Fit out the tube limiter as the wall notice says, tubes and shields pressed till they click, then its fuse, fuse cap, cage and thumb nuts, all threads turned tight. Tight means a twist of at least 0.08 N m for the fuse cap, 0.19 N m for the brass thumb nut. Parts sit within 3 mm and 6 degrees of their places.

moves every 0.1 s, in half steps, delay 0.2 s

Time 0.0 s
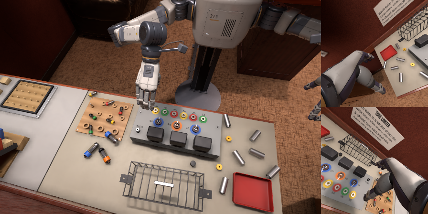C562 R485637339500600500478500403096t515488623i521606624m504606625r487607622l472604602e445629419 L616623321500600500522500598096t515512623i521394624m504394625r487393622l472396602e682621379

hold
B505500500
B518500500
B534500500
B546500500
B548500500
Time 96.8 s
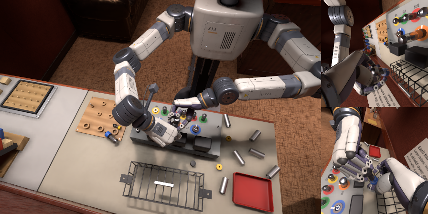C562 R500652305515597521584499445026t515518624i515575625m507543570r490540561l478540555e455634380 L504648311453555431578489439015t515475624i515434625m507456566r490460558l479460553e625614335

R448472468503512503500r500500502l500500502 L493498508503498499500m500499498r499499499l500499499
R413496460505526510500r500500502e507464494 L484498522508494496500
R385526460508540518500r500500502 L468498540517488494500
R373546464509550522500r500500502 L457498554529482489500r500499499l500499499
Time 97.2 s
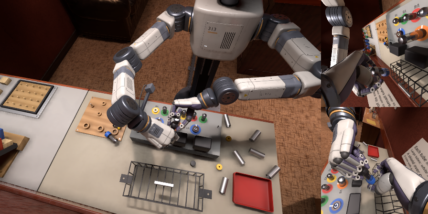C562 R494648301515597521581500441026t515518624i515575625m507543574r490540564l478539559e457629378 L503648312454556431579490439015t515475624i515434625m507456563r490459557l478459552e623613336

R376556472511558523500 L450498561536478488500
R383558476512562526500 L453496559541474487500
R390558485511562528500 L457504553541472487500
R394558498511562528500 L461516548541472487500
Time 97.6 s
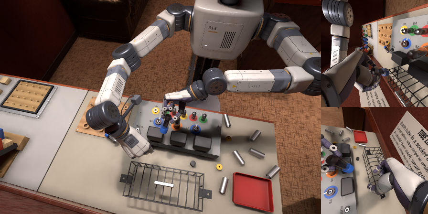C562 R471657295509597524556515419026t515518624i515575625m507543574r490540566l478539559e456627379 L496648322466571438585495448015t515475624i515434625m507455563r490458556l478458551e611609337

R398560512511562528500 L467532539541474487500
R399562525511564528500e464508534 L472546530541474487500e447514510
R406564540511564528500e459508542 L477558521541474487500e452526508
R410562554512562526500 L481566517541474487500e459532506
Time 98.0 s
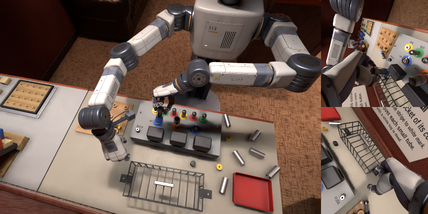C562 R451668295503596529516528405026t515518624i515575625m507543574r490540566l478539559e451629384 L489653331483588455593499463015t515475624i515434625m507455563r490458556l478458551e600609339

R415562569512562526500 L484570513536478490500
R417566580512560526500 L488566510529482491500
R420568586513556524500 L493558506517488494500e481546499
R425566583510548519500 L497540501e492544497
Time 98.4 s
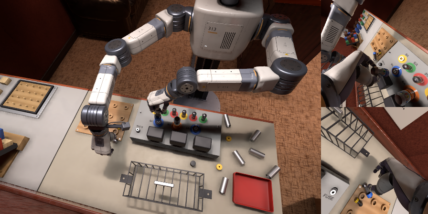C562 R433680306500593536472535411026t515518624i515575625m507543574r490540566l478539559e442632394 L486665335495597477598500478015t515475624i515434625m507455563r490458556l478458551e592616340

R441560568508534514500 L500526500
R462554546505520510500
R480542525502510505500
hold
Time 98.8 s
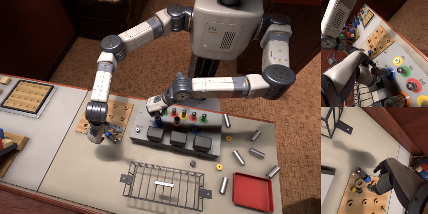C562 R420692321501591541444535425026t515518624i515575625m507543574r490540566l478539559e437635402 L486673336498598483598498482015t515475624i515434625m507455563r490458556l478458551e592622339

R497506501
hold
hold
hold
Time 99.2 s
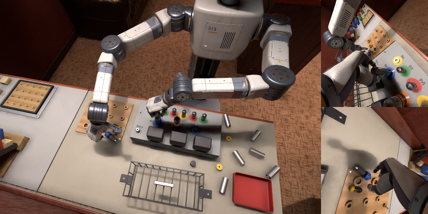C562 R418696323501591542441534427026t515518624i515575625m507543574r490540566l478539559e437637403 L486673336498598482598498482015t515475624i515434625m507455563r490458556l478458551e592622339

hold
L501500498
L501504498
L502508501
L502512501
L500510500
L500506500t500490497i502511497r500499500
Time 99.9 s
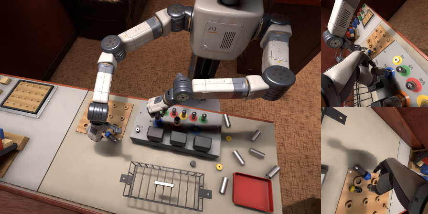C562 R418696323501591542441534427026t515518624i515575625m507543574r490540566l478539559e437637403 L486674336498598482598498482015t515475624i515434625m507455563r490458556l478458551e592623339

L500504500
hold
hold
hold
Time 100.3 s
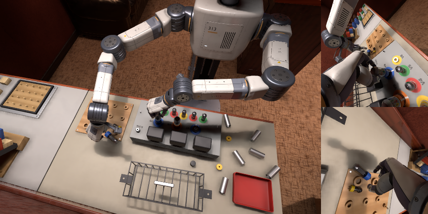C562 R419696323501591542441534427026t515518624i515575625m507543574r490540566l478539559e437637403 L486675336498598482598499482015t514475624i515434625m507455563r490457556l478458551e592624339

R500526500t500504500i500497500 L500502500t502479495i503519494m500500501r500500501l501501501
R501552498t501509499i501492499m500500498r500500498l501500498 L500506500t503466488i505532486
R503564499t500501500i500499500m500500501r500500501l501500500 L500514500t505461483i507537481
R501552498t500497500i500503500r500500501 L500522500t505461483i506538481r500500499
R500532500 L500526500t507461483m500500499
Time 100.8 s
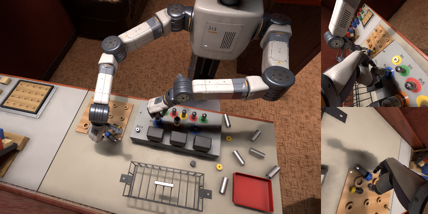C562 R419702323501591542441534427018t516524624i516570625m507543573r490540565l479539558e437640402 L486675336498598482598499482013t513473624i517434625m507455564r490457557l478459552e592624339

L500528500l500499499
L500534500i507539480
L501538498e503528499
L501538496e500534500
